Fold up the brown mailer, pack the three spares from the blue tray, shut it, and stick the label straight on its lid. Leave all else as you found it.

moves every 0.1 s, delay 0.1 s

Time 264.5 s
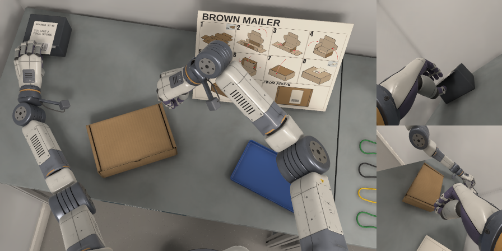C571 R489768356499600501401500483000t514541624i521551626m504550625r487551622l473553609e567745310 L381792412488552585493585447026t515474624i521433625m504432626r487432621l472430609e423775289

hold
hold
hold
hold
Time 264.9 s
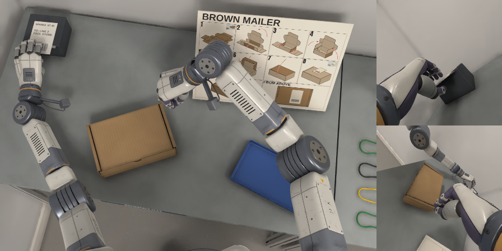C571 R489768356499600501401500483000t514541624i521551626m504550625r487551622l473553609e567745310 L381792412487552585494585447026t515474624i521433625m504432626r487432621l472430609e423775289

Lt500495500i500505500m500506500r500505500l500505500
hold
Lt500495500i500506500m500506500r500505500l500505500
Lt500495500i500506500m500506500r500505500l500505500
Lt500496500i500506500m500506500r500505500l500505500
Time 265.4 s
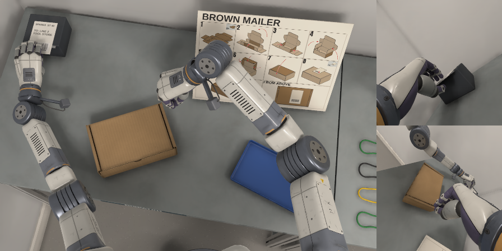C571 R489768357499600501401499483000t514541624i521551626m504550625r487551622l473553609e567745310 L381792412487552585494585447015t515469625i521439626m504439626r487437621l472436609e423775289

Lt500495500i500506500m500506500r500505500l500505500
Lt500495500i500501500m500506500r500505500l500505500
Lt500495500m500506499r500505500l500505500
Lt500495500i500500499m500502499r500505500l500505500
